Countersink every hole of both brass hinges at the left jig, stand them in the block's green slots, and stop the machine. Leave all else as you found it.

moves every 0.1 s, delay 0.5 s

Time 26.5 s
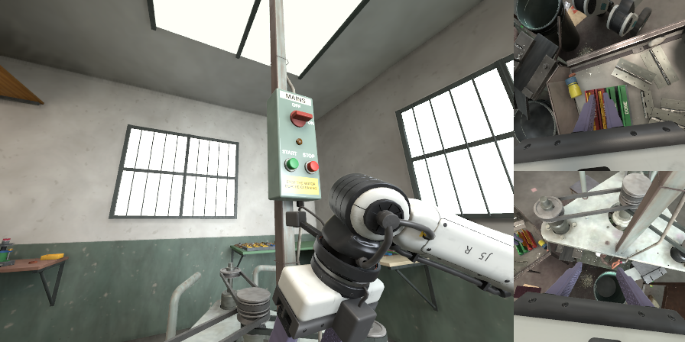C485 R513551329472584546588504547072e599526306 L384631301528596500464510407020e376565227 E475485

R508431506525499514500e512507492
R508431506525499514500e510508494
R508432505525498514500e508509496
R508438504522498513500e507509498
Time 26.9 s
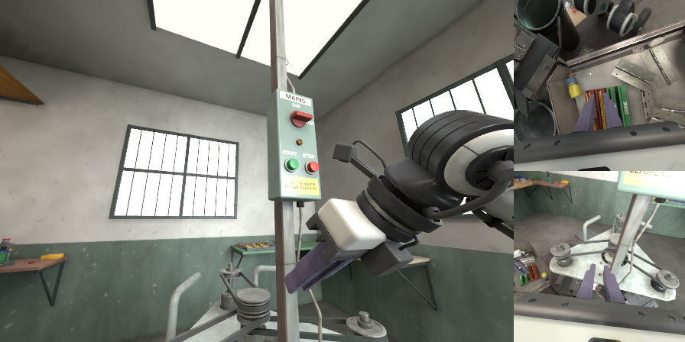C485 R516522333455554571586504551008e607526299 L384632301528596500464510407020e376565227 E475485

R507448503519498511500e504507499
R504462502514499508500e503505500
R503476502509499506500
R501488500505500503500
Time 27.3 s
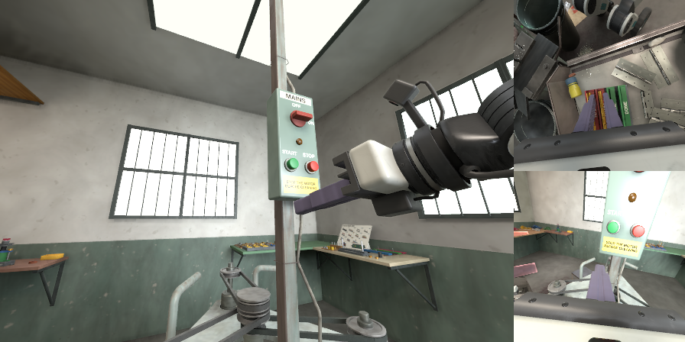C485 R520491335446514583584502554000e612529296 L384631301528596500464510407020e376565227 E475485

hold
R499500500
hold
hold
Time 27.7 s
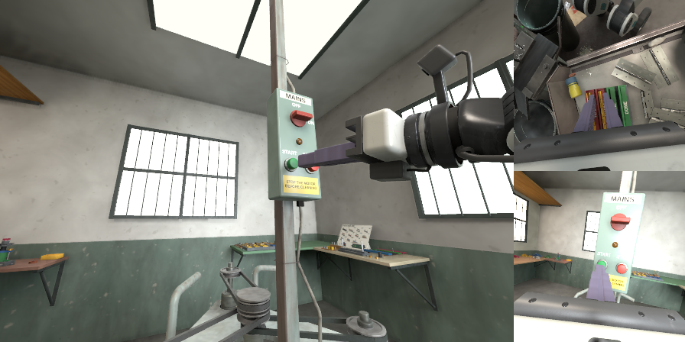C485 R523471336444486582583500557000e614531295 L384631301528596500464510407020e376565227 E475485

R500500500
R499501503 L500502501
R496503508 L500507501
R494505512 L500512501
R494503513 L500515502
R495500512 L501515502
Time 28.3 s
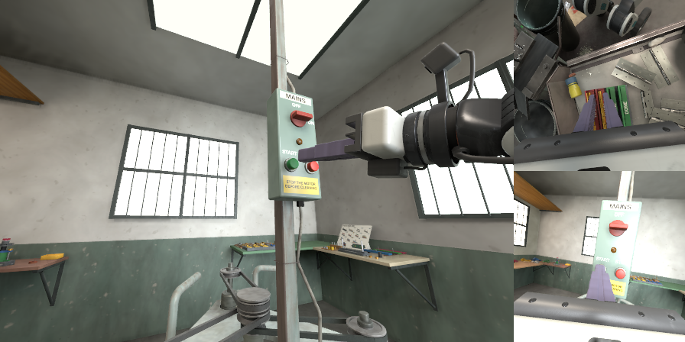C485 R523469336445483581583500556000e614532295 L384631301528596500464510407020e376565227 E475485

R496500511 L501513501
R498500505 L500509501501499500500
R502500496
R506500486 L499502500500500500500
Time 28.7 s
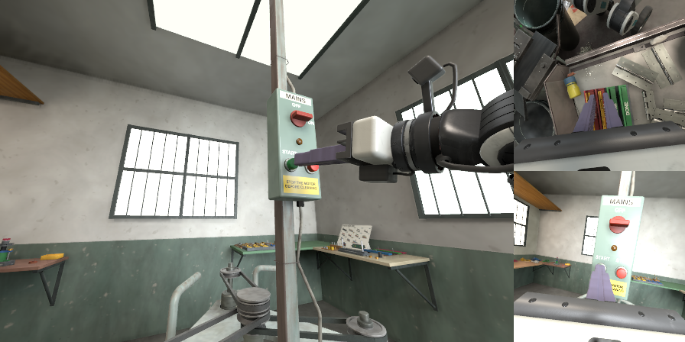C485 R521470340445483581583500556000e613532296 L384635302528596500464510407020e376566227 E475485

R509500478
R509500478
hold
hold
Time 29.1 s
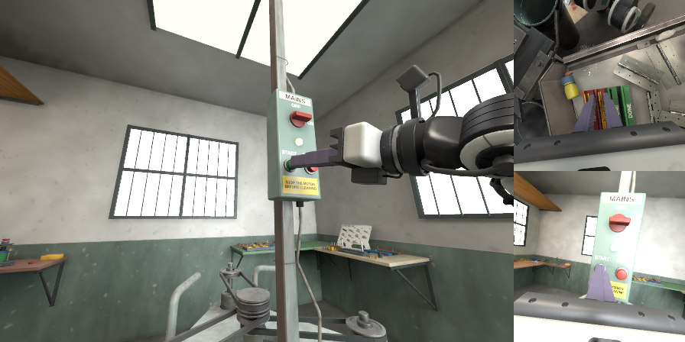C485 R520470342444483581583500556000e612532297 L384640302528596500464511407020e377569228 E475485

R500500500
hold
hold
hold
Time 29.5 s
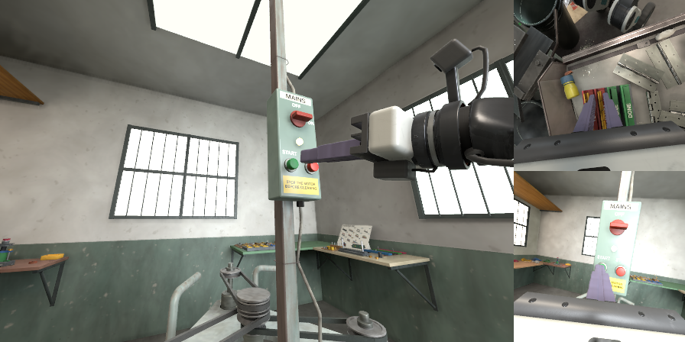C485 R524470334445482581583500556000e614533295 L384640302528596500464511407020e377569228 E475485

E504507
E518528
E538559
E559593
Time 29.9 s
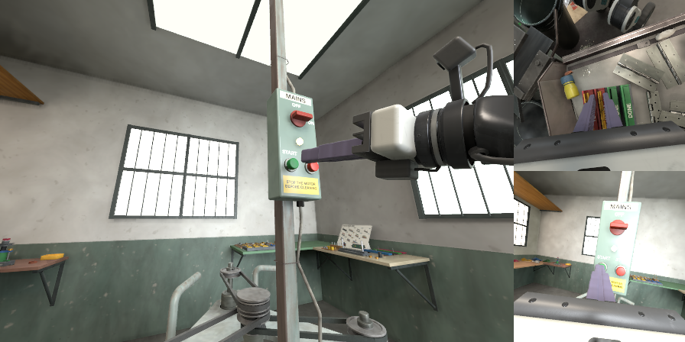C485 R524470334445483581583500556000e614533295 L384640302528596500464511407020e377569228 E475485

E577621
E588639
E591643
E585635
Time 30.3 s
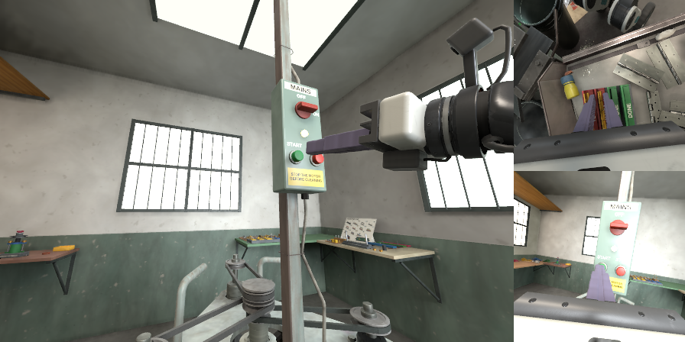C489 R528469332448483583585500553000e617531290 L387639306528596499460511409020e377568232 E477489

E572614
E552583
E530547
hold
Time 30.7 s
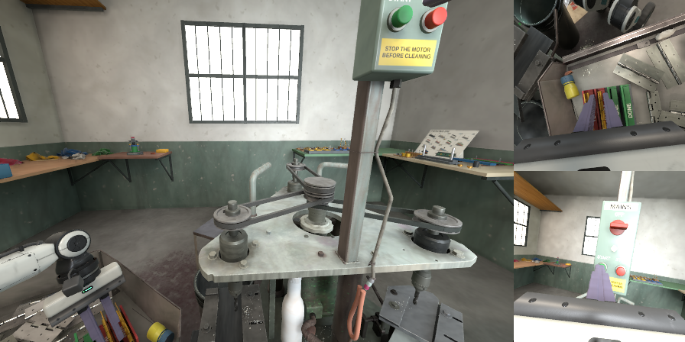C518 R560457315477483596597500523000e630519247 L418627336526596490433511426020e385555269 E496518

hold
hold
hold
hold
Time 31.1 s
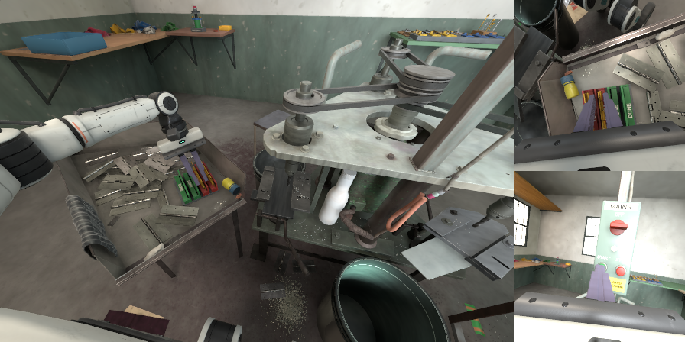C546 R584446297507483598600500493000e631508211 L454616359522596483414511449020e403545305 E513545

hold
hold
hold
hold
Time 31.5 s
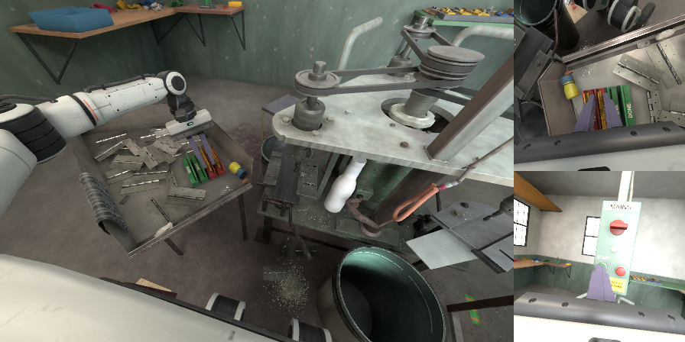C548 R586445295510483598600500490000e630507208 L458615361522596482413511452020e405544308 E515548

L500500500500500500480
hold
hold
hold
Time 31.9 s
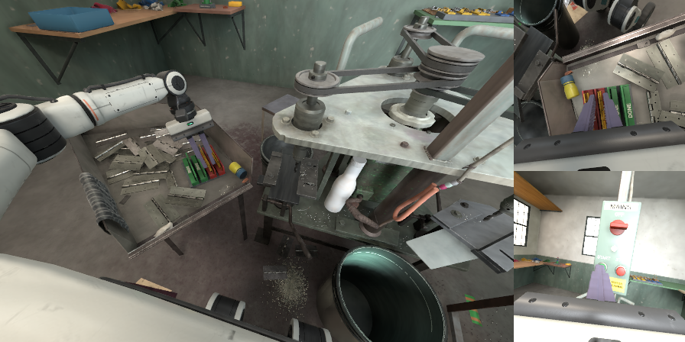C548 R586445295510483598600500490000e630507208 L458615361522596482413511452020e405544309 E515548

hold
hold
hold
hold
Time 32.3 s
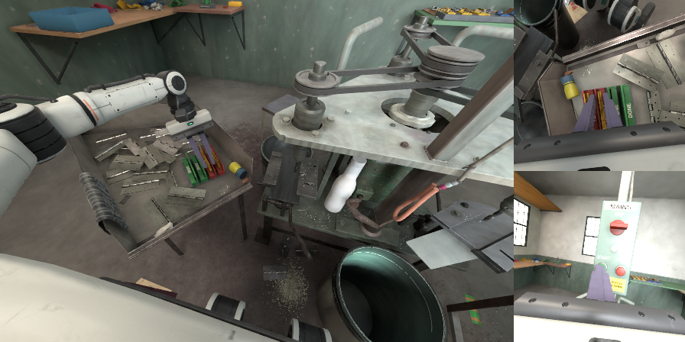C548 R586445295510483598600500490000e630507208 L458615361522596482413511452020e405544309 E515548

R499509501497500501500 L499491499
R497520502494500501500 L498480499
R495535502489501502500 L497467499e495485498
R494549502485501503500 L499460497499498500500e496482499
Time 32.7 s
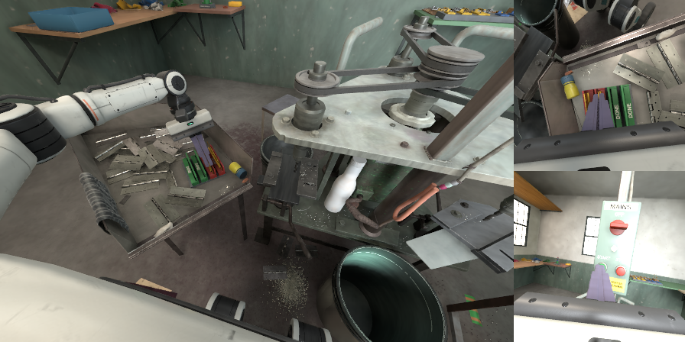C548 R586445295510483598600500490000e630507208 L458615361522596482413511452002e405544308 E515548

R491561503481501503500 L506460495496489501500e500483501
R490571504477502504500e499497502 L515467493493479502500e505486503
R489574504476502504500e498495504 L524480492490472503500
R489575502476502504500e499497508 L528492492489467503500
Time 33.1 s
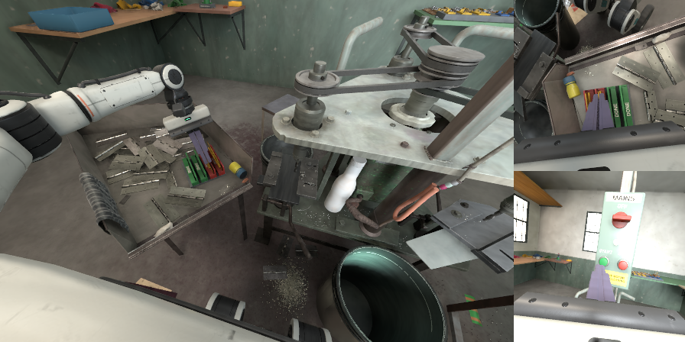C548 R585451296510489599600501490000e630508208 L457609361522596482413511452002e404542308 E515548

R489576502476502504500e498496512 L530497492488465503500
R488574501476502504500e498495515 L530497492488465503500
R488574500476502505500e497496518 L531497492488466503500
R488574500476502505500e497497521 L531498492488466503500
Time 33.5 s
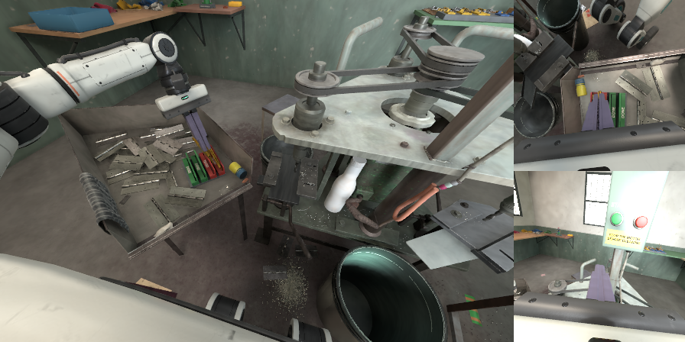C548 R581479297512519597599502487000e630508208 L461594358524595480426505433002e404535308 E515548

R488573500476502504500e497498524 L532501492488465502500
R487571499478502504500e496500527 L533503492488465501500
R486571499480502504500e496504529 L533506491487466499500
R485570500481501504500e495506531 L536508490487466497500
